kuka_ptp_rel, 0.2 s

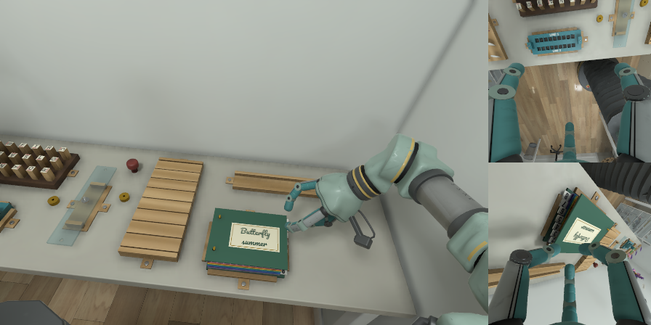R joints 66 109 -81 93 -71 88 63, 274 -549 107, 25 54 -81, 33 74 59, 35, tips 0 -25 147, 22 12 146, -22 13 146. L joints 123 31 -97 88 -107 127 -77, 484 165 328, 0 0 -100, 0 -100 0, 142, tips 0 82 147, 71 -41 147, -71 -41 147. Torso joints 295. Base. Camera 13 -316 595, 65 -26 -71, -32 -94 5

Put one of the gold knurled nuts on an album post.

R: PTP_REL {A1 -2.86, A2 -0.93, A3 6.29, A4 7.12, A5 -9.54, A6 -0.40, A7 11.60}
R: GRIP(35.0)
